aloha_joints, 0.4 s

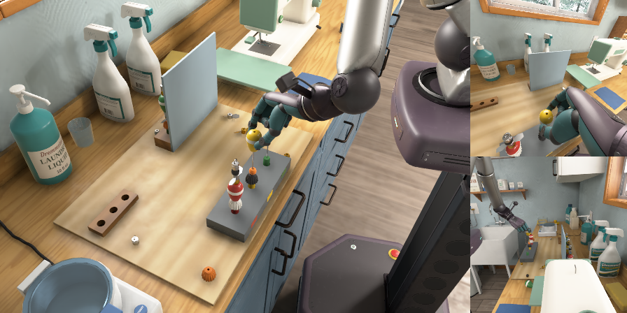R joints -1 36 52 129 86 -71 8, 427 174 1066, 44 23 -87, 50 -87 3, 15, tips 15 26 124, 15 68 125, 7 44 66, -10 42 58, -22 41 53. Torso joints 815. Base. Camera 338 780 1608, 15 -70 -70, -98 -22 0
[-0.018, 0.632, 0.907, 2.256, 1.509, -1.237, 0.133, 0.15, 0.015, 0.026, 0.124, 0.015, 0.068, 0.125, 0.007, 0.044, 0.066, -0.010, 0.042, 0.058, -0.022, 0.041, 0.053, 0.815, 0.000, 0.000, 0.000]

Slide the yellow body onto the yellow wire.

[-0.113, 0.819, 0.781, 2.243, 1.348, -1.279, 0.296, 0.00, 0.015, 0.032, 0.123, 0.016, 0.062, 0.124, 0.007, 0.044, 0.065, -0.010, 0.042, 0.058, -0.021, 0.041, 0.052, 0.815, 0.000, 0.000, 0.000]
